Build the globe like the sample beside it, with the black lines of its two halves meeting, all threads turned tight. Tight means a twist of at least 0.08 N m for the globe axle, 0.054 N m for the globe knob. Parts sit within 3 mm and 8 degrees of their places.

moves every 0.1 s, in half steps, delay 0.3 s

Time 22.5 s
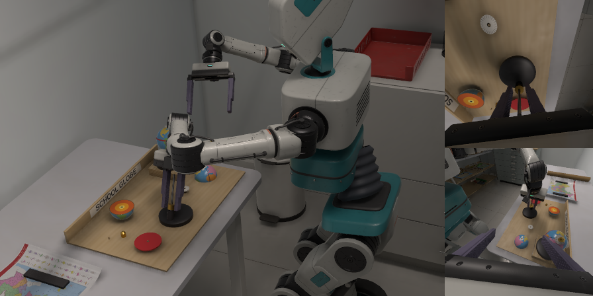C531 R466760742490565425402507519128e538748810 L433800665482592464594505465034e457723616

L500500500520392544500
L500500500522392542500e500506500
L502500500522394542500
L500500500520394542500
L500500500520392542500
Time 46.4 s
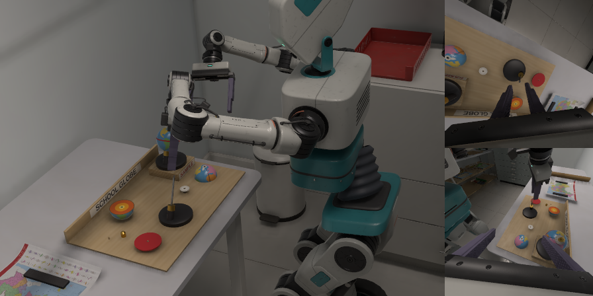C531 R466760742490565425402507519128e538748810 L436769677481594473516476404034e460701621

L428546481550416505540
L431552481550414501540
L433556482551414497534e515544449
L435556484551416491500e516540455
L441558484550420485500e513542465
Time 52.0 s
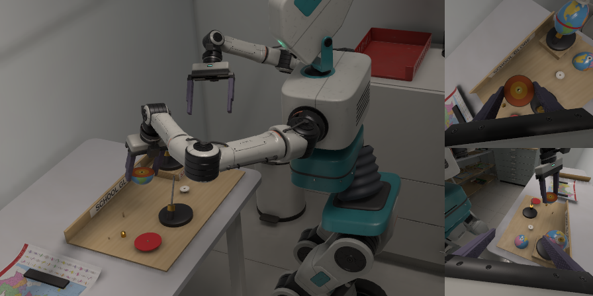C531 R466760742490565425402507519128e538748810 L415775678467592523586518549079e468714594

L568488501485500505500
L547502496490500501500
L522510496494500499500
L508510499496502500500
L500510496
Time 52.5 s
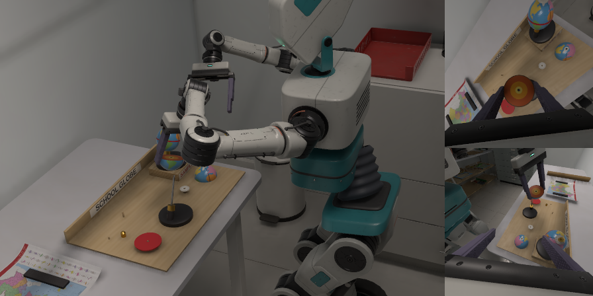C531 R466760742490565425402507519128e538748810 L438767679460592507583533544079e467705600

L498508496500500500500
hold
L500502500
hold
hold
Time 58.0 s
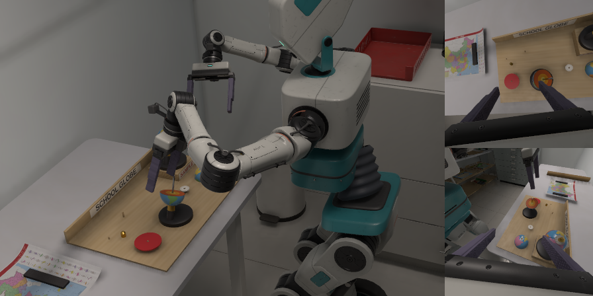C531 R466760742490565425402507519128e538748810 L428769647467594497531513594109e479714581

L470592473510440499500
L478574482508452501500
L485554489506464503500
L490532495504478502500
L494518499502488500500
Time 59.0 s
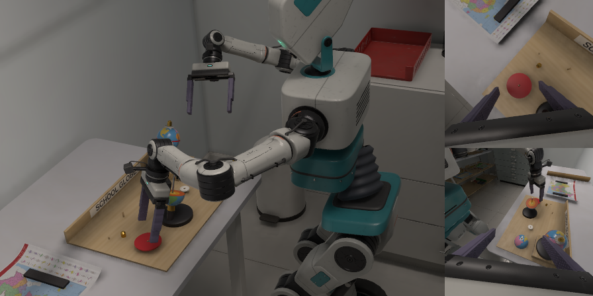C531 R466760742490565425402507519128e538748810 L418799638473596488462501593109e476722583

L498504500
L496514498
L494524497e498498502
L494532497
L490532495
L490530495
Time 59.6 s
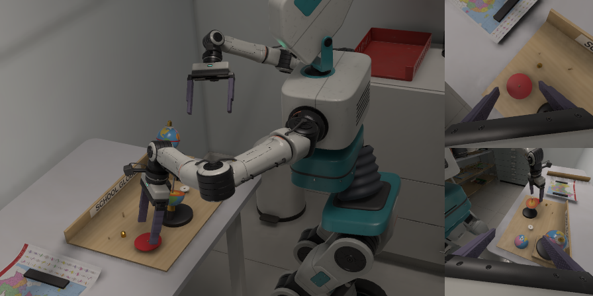C531 R466760742490565425402507519128e538748810 L417801637473596488462501593109e476722583

L492524497
L496516498
L498508500
hold
hold
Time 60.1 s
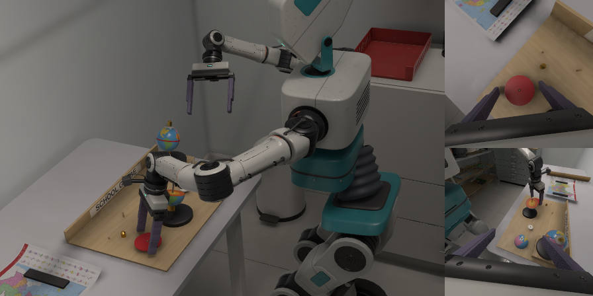C531 R466760742490565425402507519128e538748810 L415809636473596488462501593109e474723585

L500500500502500500463
hold
hold
hold
hold
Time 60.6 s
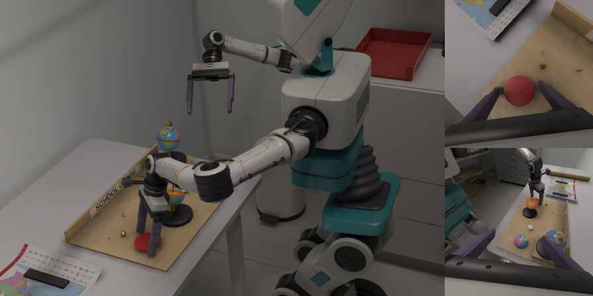C531 R466760742490565425402507519128e538748810 L415809636473596489462500593105e474723584

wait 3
L500496500
L500488500
L502470500
L502448502498500502500
L505424511494500503500
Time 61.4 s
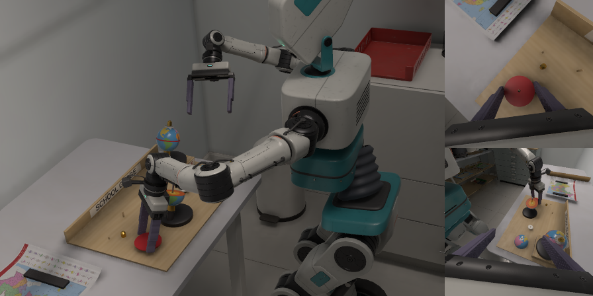C531 R466760742490565425402507519128e538748810 L415809636473596489462500593082e475723584

L510406521492500503500e493466513
L520398538487500507500
L531400555481500508500
L539412570479500510500
L544426583479500510500
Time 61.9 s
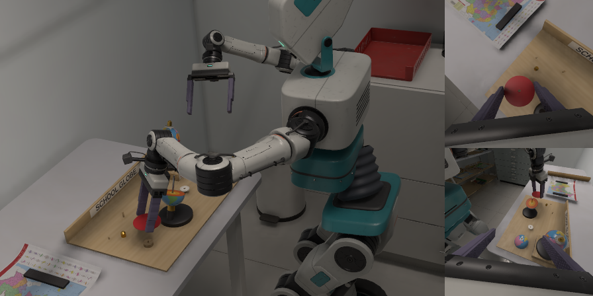C531 R466760742490565425402507519128e538748810 L418786641469594484463504593082e474717586

L550442589479500508500
L551458593481500508500e466440619
L550480589483500508500e486426623
L543498574485500507500e497440616
L528518547489500505500e496478580
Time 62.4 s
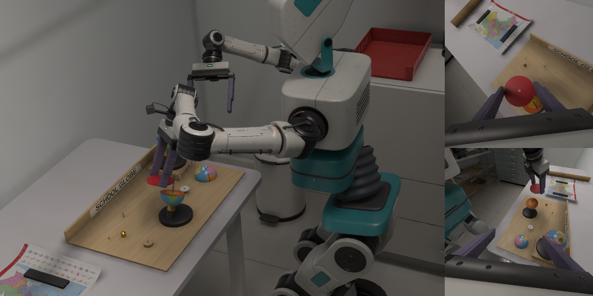C531 R466760742490565425402507519128e538748810 L429768661462586467462517591082e464706605

L512532521494500503500e494504546
L502528504496500502500
L500516500
L498510498
L498508498
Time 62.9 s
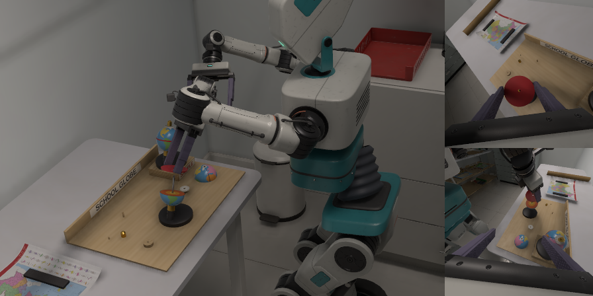C531 R466760742490565425402507519128e538748810 L437771675457580457460526588082e461695631

L498504498
L500502498
hold
hold
hold
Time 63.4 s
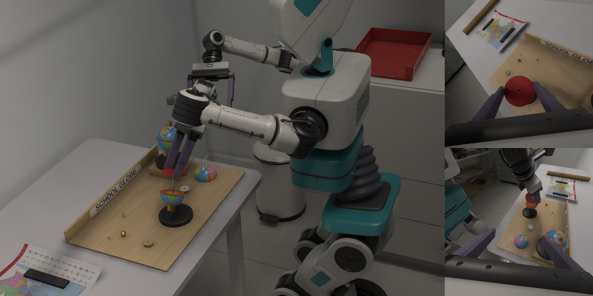C531 R466760742490565425402507519128e538748810 L437773674457579457460526588082e461697632

L500502500
L498506498500500498500
L498508496
L499510494
L498510496
L498510496
L498510496
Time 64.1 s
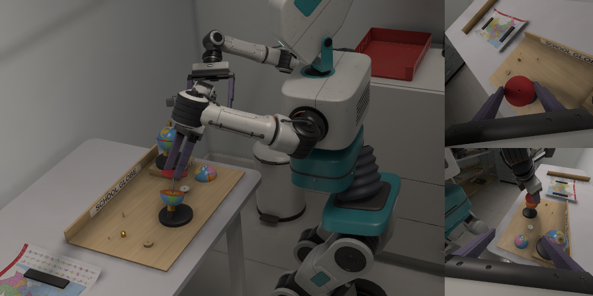C531 R466760742490565425402507519128e538748810 L436775674458580457460526588082e461697631

L498510496
L498510496
L500500500
hold
hold
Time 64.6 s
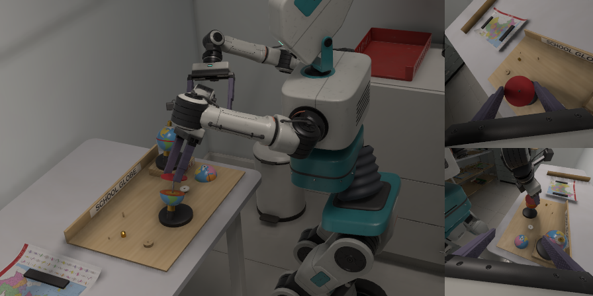C531 R466760742490565425402507519128e538748810 L436777673457580457460526588082e460698631

L500500500
hold
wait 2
L498500502
L494502501
hold
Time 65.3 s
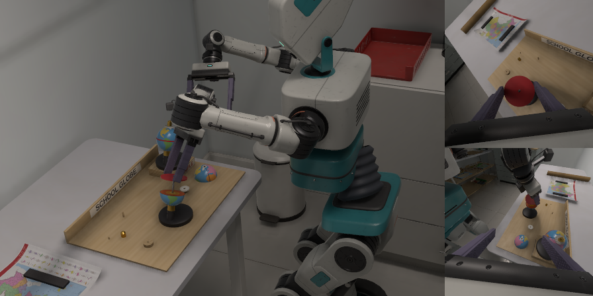C531 R466760742490565425402507519128e538748810 L436777673458580457460526588082e460698631

L500500498
L504500496
L504502498
L502502504
L500502504
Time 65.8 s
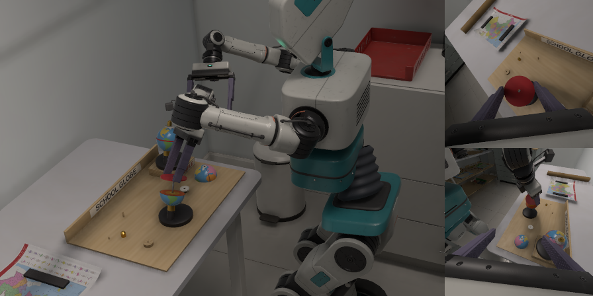C531 R466760742490565425402507519128e538748810 L436777673458580457460526588082e460699631

L496498498
L497496494
L498500496
L500504498
L498508496
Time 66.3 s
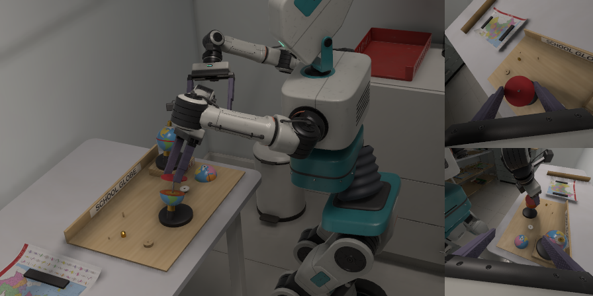C531 R466760742490565425402507519128e538748810 L436777673458580457460526588082e460699631

L498510496
L498510496
L498510496
L498510496
L498508496
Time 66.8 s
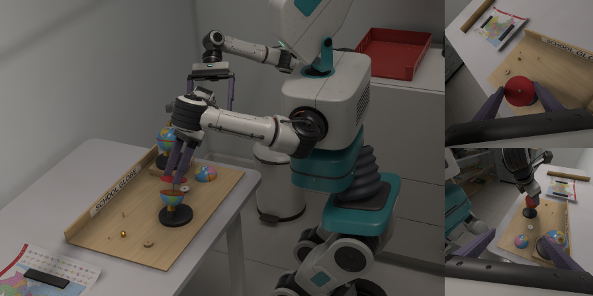C531 R466760742490565425402507519128e538748810 L436779672458580457460526588082e460700630

L498508496
L498508496
L498510496
L498510496
L498510496
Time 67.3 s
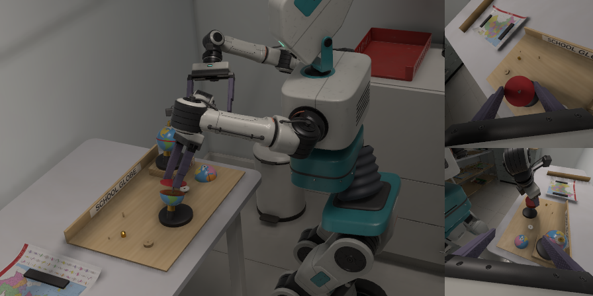C531 R466760742490565425402507519128e538748810 L435781671458580457460526588082e459701630

L498510496
L498508496
L498508498
L498508496
L498510496
